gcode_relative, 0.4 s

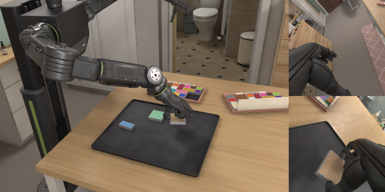R 602 -243 898, 0 0 -100, 99 12 0, 34, tips 13 7 95, 13 71 95, 5 37 56, -9 33 50, -18 33 46. L 539 359 1092, 0 1 -100, -98 -20 0, 81, tips 13 10 103, 18 -89 104, 3 -90 105, -11 -90 102, -24 -88 86. Base. Camera 704 -1089 1496, -22 83 -50, 97 23 -5

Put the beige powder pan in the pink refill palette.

T1 G91 G1 X12.6 Y85.0 Z0.7 A-0.2 B-0.3 C-5.7 S18.8
T1 M100 (middle) 0.0 0.5 -1.5
T1 M100 (ring) 0.7 0.9 -1.9
T1 M100 (little) -0.2 0.9 -1.1
T2 G91 G1 X0.1 Y0.3 Z-0.2
